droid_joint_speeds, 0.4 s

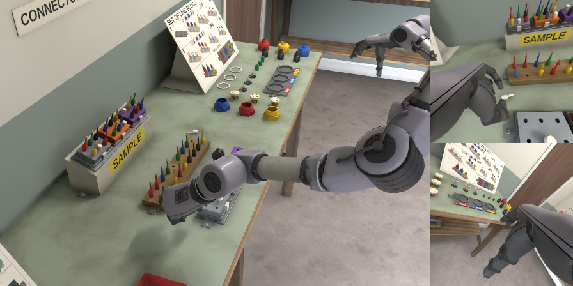R joints 0 -10 110 -11 -60 2, 514 -233 142, 23 0 -97, 97 -10 23, 96, tips 15 -12 123, 26 105 124, 5 106 125, -16 106 122, -40 102 103. L joints -12 48 75 43 -29 52, 417 634 42, 28 -31 -91, -65 -76 6, 11, tips 15 -28 108, 23 -65 110, 5 -43 74, -11 -40 66, -27 -38 59. Torso joints 547. Base. Camera -255 1095 786, 64 -53 -56, -64 -77 0

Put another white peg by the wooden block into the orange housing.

[0.00, 0.00, 0.00, 0.00, 0.00, 0.00, 0.00, 0.000, 0.000, 0.000, 0.000, 0.000, 0.000, 0.000, 0.000, 0.000, 0.000, 0.000, 0.000, 0.000, 0.000, 0.000, 0.23, -0.11, -0.34, 0.44, 0.07, -0.38, 0.88, 0.000, 0.000, 0.000, 0.000, 0.000, 0.000, 0.000, 0.000, 0.000, 0.000, 0.000, 0.000, 0.000, 0.000, 0.000, 0.000, 0.000, 0.000, 0.000]
